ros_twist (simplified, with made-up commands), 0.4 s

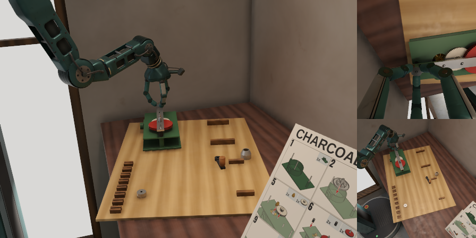R 480 233 101, 0 0 -100, -75 -66 0, 18, tips 0 -18 152, 15 9 152, -15 9 152. Base. Camera 240 -1107 562, 21 91 -37, 97 -25 -5

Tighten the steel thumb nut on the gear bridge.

twist: {linear: {x: -0.002, y: 0.000, z: 0.003}, angular: {x: 0.00, y: 0.00, z: -0.02}}
gripper: {position: 0.000}
thumb: {thumb_x: 0.000, thumb_y: -0.052, thumb_z: 0.031}
index: {index_x: 0.061, index_y: 0.037, index_z: 0.049}
middle: {middle_x: -0.058, middle_y: 0.035, middle_z: 0.046}
cmd_vel: {linear: {x: 0.000, y: 0.000}, angular: {z: 0.000}}
